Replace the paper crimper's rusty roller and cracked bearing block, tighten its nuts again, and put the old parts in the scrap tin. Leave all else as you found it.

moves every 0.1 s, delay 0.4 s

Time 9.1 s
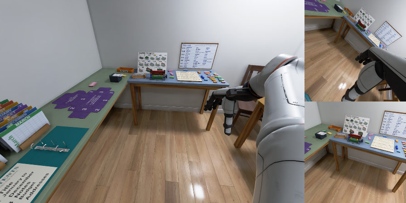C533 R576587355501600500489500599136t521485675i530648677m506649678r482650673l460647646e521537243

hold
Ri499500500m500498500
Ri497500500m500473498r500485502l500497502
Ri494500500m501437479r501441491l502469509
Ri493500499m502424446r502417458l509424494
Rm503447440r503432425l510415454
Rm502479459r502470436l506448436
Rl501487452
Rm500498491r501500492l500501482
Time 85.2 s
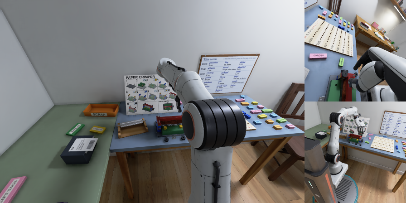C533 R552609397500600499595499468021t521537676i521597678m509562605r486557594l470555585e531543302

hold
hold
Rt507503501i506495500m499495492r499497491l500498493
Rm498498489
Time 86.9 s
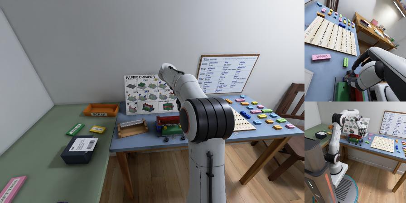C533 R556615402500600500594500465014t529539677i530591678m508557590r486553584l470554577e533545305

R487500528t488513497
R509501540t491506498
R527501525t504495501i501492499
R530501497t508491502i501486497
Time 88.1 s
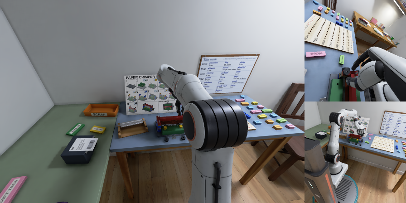C533 R548614395500600502594500465013t529540677i530591678m508557590r486553584l470554577e531542299

R514497470i500497499
R492497458i500502500
R474499474t492504499
R471500500t486516497i500503501
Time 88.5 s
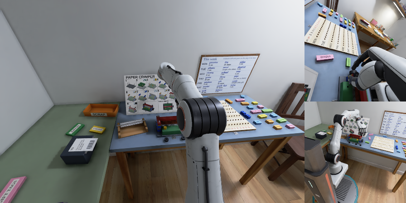C533 R556615403500600499594500465010t528542677i530589678m508557590r486553584l470554577e532546307

R487501528t490511497
R509501540t496506499
R527500525t504497501i501492498
R530501498t506493502i500485496
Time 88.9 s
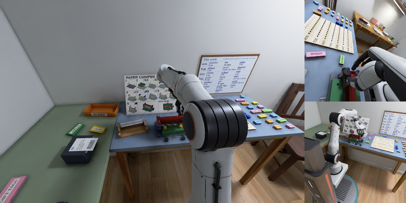C533 R548614395500600502594500465011t527542677i530591678m508557590r486553584l470554577e531541299

R515497470t505494501i500496499
R491497458t503496501i500502501
R474499472
R472500499t488514498i500503501
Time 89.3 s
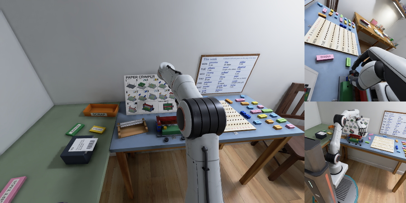C533 R556615403500600499594500465008t526544676i530589677m508557590r486553584l470554577e532546307

R488500528t491511497i500502500
R509501540t497505498i500501500
R527500526t504497501i501493499
R530501498t505494502i500486497
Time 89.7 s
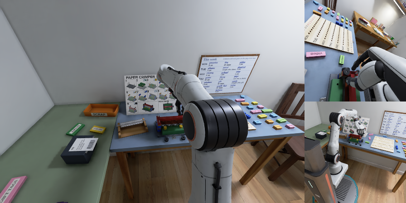C533 R548614395500600502594500465012t528540677i530590678m508557590r486553584l470554577e531541299

R514497470t504495501i500497499
R491497458i500502500
R475499474t493504499i500505501
R472499500t487515497
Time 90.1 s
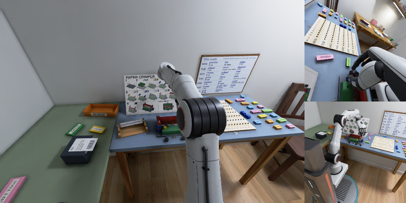C533 R556615403500600499594500465009t527542677i530589678m508557590r486553584l470554577e532546307

R487500528t490511498
R510501539t497504499
R528500526t505497501i502492499
R531501498t506494502i501485498
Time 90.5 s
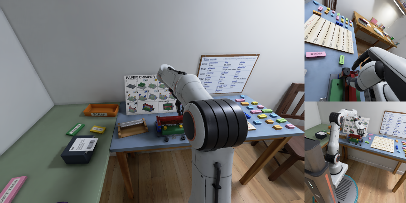C533 R547614396500600501594500465010t524544676i530592678m508557590r486553584l470554577e531542299

R515497470t504495501i500496499
R491497457i499502500
R474499473t493503500
R472499497t486515497i500504501
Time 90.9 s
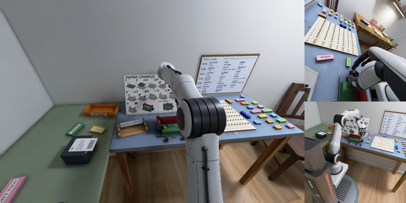C533 R556615403500600499594500465008t527543676i531589678m508557590r486553584l470554577e532546307

R491500514t490510498
R514501516
R517500510t502499500
R507499503t506495501i500499499
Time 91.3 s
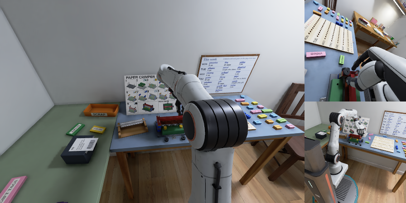C533 R548614394500600501594500465011t527541677i530591678m508557590r486553584l470554577e531541299

Rt514491502i500499500
Rt514491502
R503499500t504497500
R513499507t496502500
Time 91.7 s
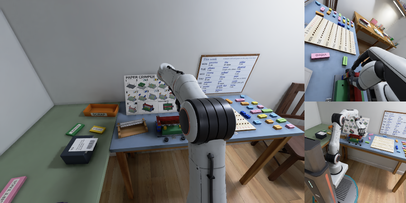C533 R552614399500600500594500465009t524544676i530592678m508557590r486553584l470554577e531544303

R520499510
R508499488t497502500
R489498465t497503499
R473498473t488507498
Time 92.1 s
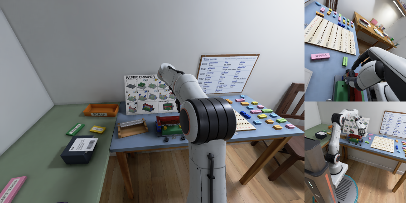C533 R556614401500600500594500465014t531539677i530591678m508557590r486553584l470554577e532544304

R471499499t481519495
R487501527t486514496
R509502539t492508498
R526500526t505496502i501494499
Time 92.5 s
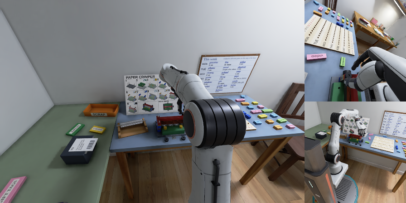C533 R551614393500600502594500465014t530539677i530591678m508557590r486553584l470554577e532541297

R529501498t510491503i500488496
R514497470501499500500t510491503i500497499
R491498458t509494501i500501500
R474500472i500504502
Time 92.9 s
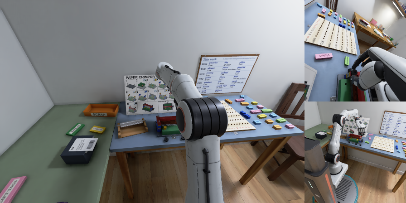C533 R553614404500600499594499465003t518550674i530592678m508557590r486553584l470554577e531547309

R471500498t486513498i500503501
R486500527t492507499
R508501540t497503500
R527500526t502499500i501493498
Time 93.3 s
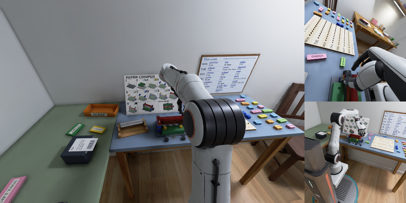C533 R551614393500600501594500465016t533536678i530590678m508557590r486553584l470554577e532541297

R530501498t503498500i501486496
R514498470i500497499
R491497457i500502501
R473498473t491504500
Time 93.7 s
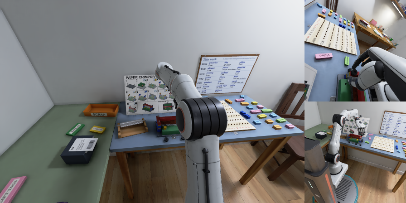C533 R555614404501600499594499465011t528541677i530591678m508557590r486553584l470554577e531547309

R470499498t483517497i500503501
R487501528t489512497
R510502540t495506499
R527501526t505497501i501493499
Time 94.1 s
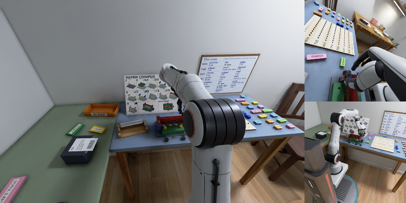C533 R550613394501600501594500465013t529540677i530591678m508557590r486553584l470554577e532541297

R529501497t508493502i500490498
R513497470i500498499
R490497458t504496501i500501500
R473499473t491499500
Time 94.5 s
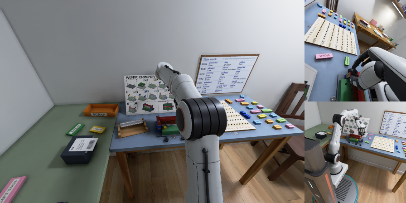C533 R553614404501600499594499465006t522547676i530592678m508557590r486553584l470554577e531547309

R468500495t468508499i500502501
R487500525t483508497
R509501540t499502499
R528500527t509499501i502495499
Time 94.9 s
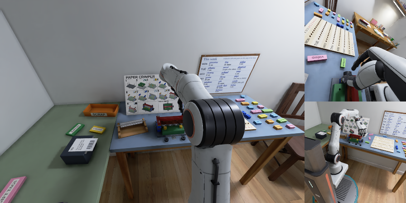C533 R550614394500600501594500465015t530538677i530590678m508557590r486553584l470554577e532541298

R530501499t509497502i501487497
R514498470t505499501i500497499
R490497458i499501500
R473498473t493504499
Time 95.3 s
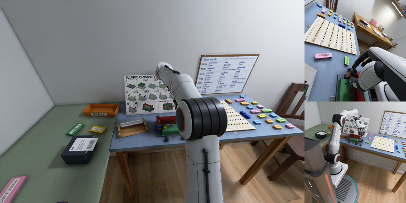C533 R553614404501600499594499465012t524541676i530592678m508557590r486553584l470554577e531547309

R468500497t468513498i500503501
R487500526t486508497
R510501539t500501500
R528500527t509496502i502495499
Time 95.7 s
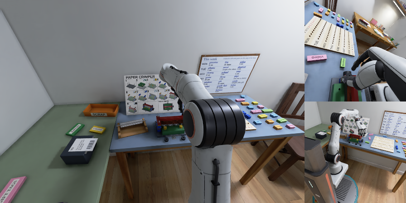C533 R551614393500600501594500465015t533537678i530590678m508557590r486553584l470554577e532541298

R529501502i501487497
R510498484i500497499
R488497481i500501500
R484498488t500499500
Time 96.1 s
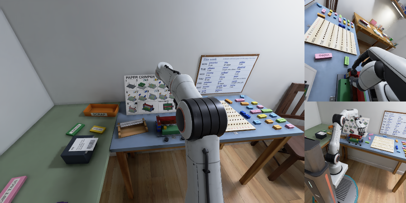C533 R553614404501600499594499465011t525542677i530593678m508557590r486553584l470554577e531547309

R493499494t496500499i500502501
Rt499500499
hold
R501500500t494498500i494503500m501505515r500502508l500502507
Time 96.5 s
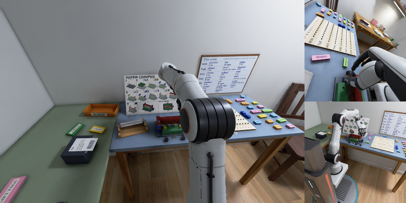C533 R552614399501600500594500466012t529540678i530590678m508557590r486553584l470554577e532543303

R502499503i491504500
R502499506t495498500
Ri498501500m500501503r500501502l501500502
Ri499500500r500501502
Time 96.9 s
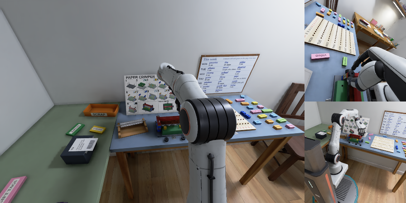C533 R552614399501600500594500466014t526540677i529592678m508558594r486554586l470554578e531543303

hold
Rr500501502
Rr500501501
hold
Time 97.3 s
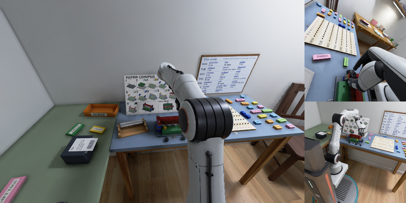C533 R553614401501600500594499465019t522538677i522595678m509562605r486556592l470555584e531544305

Rt500503500i500496500
R501499500t500505500i500494500
R501499500500499501500i500493500
Rt499504500i500493500
Rt499504500i500493500
Rt500504500i500497499
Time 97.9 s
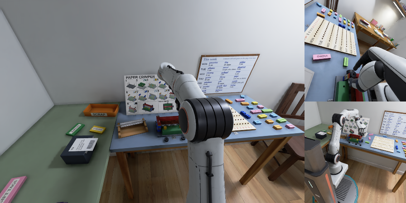C533 R553614401501600500594500466015t522541677i522592679m509562605r486557594l470555584e531544305

Rt500503499i501494498m500500499r500501499
Rt501508497i502489496m500500496r500501496l500501497
Rt501512496i502486495r500500496l501501496
Ri502486496m500500495r500500496
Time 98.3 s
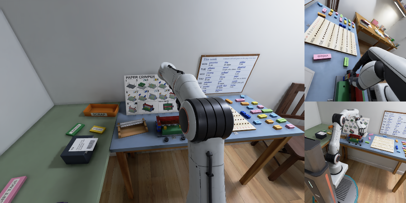C533 R553614401500600500594500466009t521544677i522587679m509562606r486557594l470555584e532544305

Ri502487496m500500495r500500496l501501496
Rr499500496
Rm500500496r499501496l500501497
R500498499501499500500m500500496r500501496l500501497
R500498499501494500500
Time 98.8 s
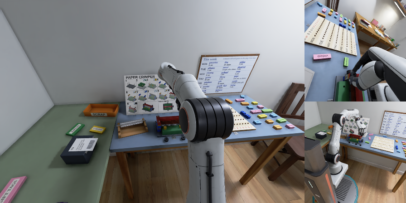C533 R553614401500600500594500466008t522545676i522586678m509562600r486557589l470556580e531544305

R500497499500488500500m500500496r500501496l500501497
R500496499500484500500
R500496499501482500500t499511497m500500496r499501497l500501498
R500496499501481500500
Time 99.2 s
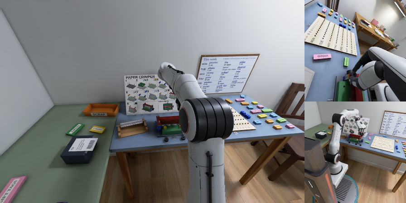C533 R553614401500600500595500468008t522545676i522586678m509562595r486558584l470558576e532544303

R500496499501481500500m500501497r499502499l500501499
R500496499501482500500
R501494499501484500500
R501491499501490500500
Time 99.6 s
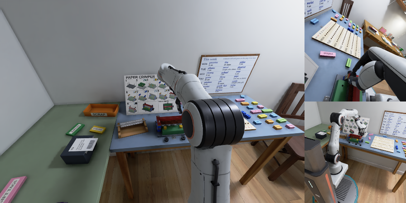C533 R553613401500600500600500492008t522545676i522586678m509563591r486559580l469559573e532540295

R501489498
R504487494t501510498i501490497r500501499
R510487490t501506499i501493499
R518491482500501500500t501505499i501495499m500500501r500501500l501499501
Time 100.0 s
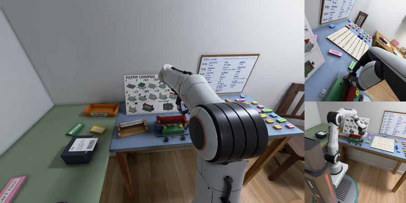C533 R553611401500600500598500518009t521545676i522586678m509564589r485560580l469560572e533537288

R524497475500502500500m500500502r500500502
R530498468500502500500i501493498m500500503l501499502
R533499465500502500500t501507498i501492497m500500501l501500500
R534500463500503500500t501508498i501491497r500500499
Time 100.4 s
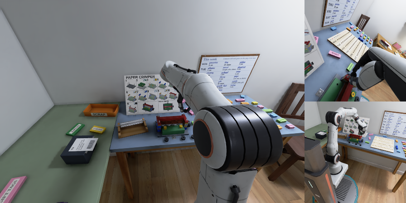C533 R556606398500600501598500519009t521544676i522586679m509564589r486561579l469560572e535536283

R533503465499503499500t501510497i501490497m500500499
R527517472499502499500t501511497i501490497r500501498l500500499
R518532481499502499500t502513497i502488497m500501499
R509542490499503499500
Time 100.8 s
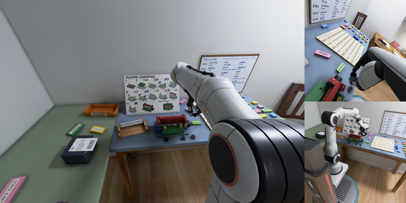C533 R569606384499600501599501516009t521544676i523585678m509563591r486561581l469559574e536534269

R503544497
R500540500t501511497m500500499
R499532500500501499500
R499524500
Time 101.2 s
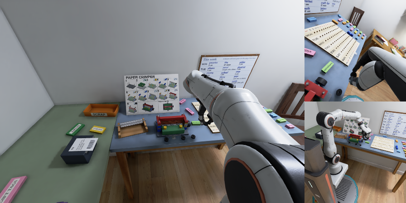C533 R579616374499600501599501512009t522545676i523586678m509564590r486561580l469559572e536534264

R500516500
R500509500
R500504500t501508498i500492497
R500501499t501504499i500495498m500500501
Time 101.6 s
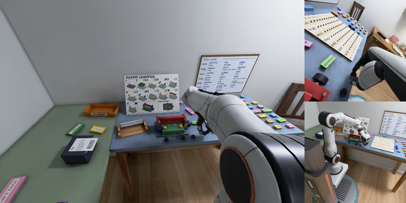C533 R579632374500600500599500510009t522545676i523585678m509564589r486561580l469559572e537534269

R501500499t501505499m500499502r500499501l501500501
Rm500499503r500499502
Rl501499502
hold
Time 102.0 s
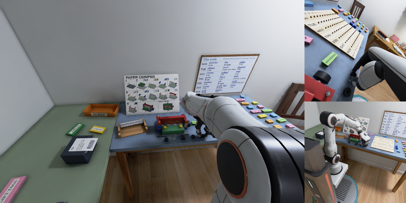C533 R579636374500600500599500510009t522544676i522586678m509564589r486561580l469559572e537534270

hold
R499500500
hold
hold
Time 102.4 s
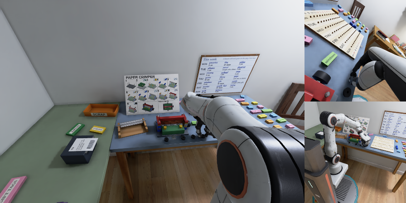C533 R579636374500600500599500510009t522544677i522586678m510563592r486560582l469558574e537534270

hold
Rt500503499i500497499
R500499500t499500500i500499500
R500498500t500499500i500501500
Rt500498500i500502500
R500497499t501498500i500502500
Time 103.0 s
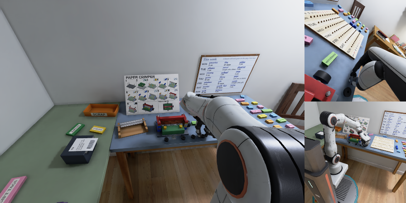C533 R579636374500600500599500510009t522544677i522586678m510563592r486560582l469558574e537534270

R500495499t500497500i499503500
R500492499t500494500i499508500m500498504r500498503l501498503
R500488500t500496500m500499507r500497505l501497504
R500482500t500498500m499500506r500496505l501498507
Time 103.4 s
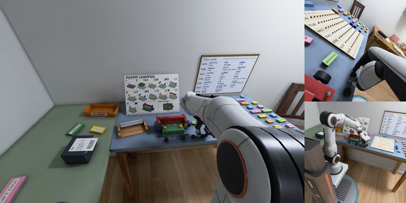C533 R579636374500600500599500510012t522542677i522588678m510563592r486560582l469558574e537534269

R500477500m499501506r500497505
R501474499m499501505r500500503l500501504
R501475499m500500503r500500503l500500502
R500484499m500500503r500500503l500500502
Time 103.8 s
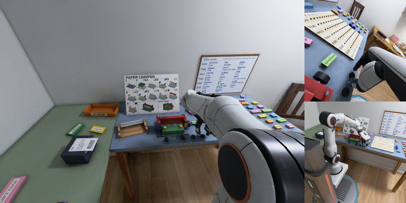C533 R579632374500600500599500510021t522537677i521596678m510562597r486557586l470555578e537534268

Rm500500503r500500503
Rl501500501
Rm500500502r500501502
R500500500
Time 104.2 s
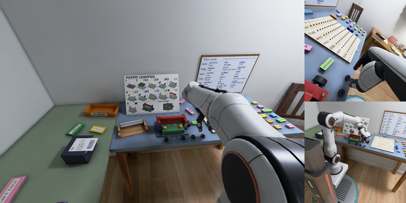C533 R579621374500600501599500510021t522537677i521597678m509562602r486556590l469555583e537534265

Rt499494501i500507501m500500506
Rt499479503i502522503m498507532
Rt500461501i506538501m496539561
Rt501459498i511540498m499571562
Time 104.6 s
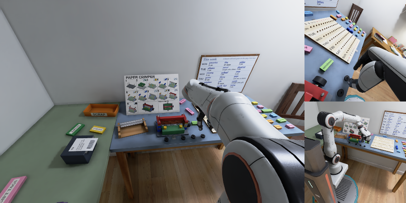C533 R579621374500600500599500510021t522537677i521597678m509562605r486556594l470555584e537534265

Rt501469496i509527496m502570535
Ri506513497m503548509
Rm502522500
hold
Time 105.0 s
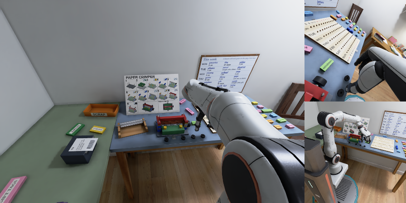C533 R579621374500600500599500510097t521500679i528636680m506600669r486557594l470555584e537534265

hold
hold
hold
R500488500500498501500t500509502i500493501m500497500
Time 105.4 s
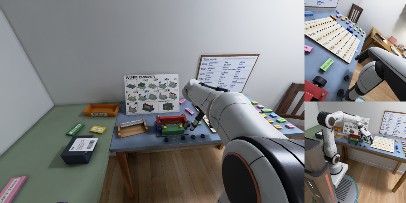C533 R579621374500600500599500510136t522485675i534649677m509648678r486557594l470555584e537534265

R500477500500495501500t500514502i500488501m500491500
R500472500501489500500t500516501i500486501m500489500
R498475500500484500500t499511500i500488500m500488500
R492477502500482500500t499510500i500489500m500488500
R485482505501482500500t500512500i500489500m500488500
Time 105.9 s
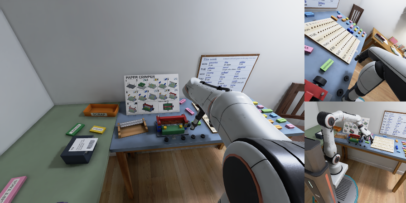C533 R579616374500600500599500514129t522493677i534641678m509645678r486557594l470555584e536534263

R480489508501482500500t500512500i500489500m500488500
R478496509500482500500t500510500i500489500m500488500
R477499509500482500500t500509500i500489500m500488500
R476499508501482501500t500509500i500488500m500488500
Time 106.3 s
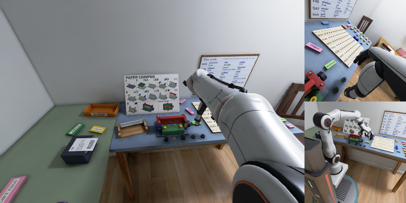C533 R575606375500600500592500539097t521508677i534625678m509629678r486557594l470555584e535534255

R476500509501481501500t500509500i500488500m500488500
R477500509501481501500t500509500i500488500m500488500
R477500509501482501500t500509500i500488500m500488500
R476499509501482501500t500510500i500494500m500494500
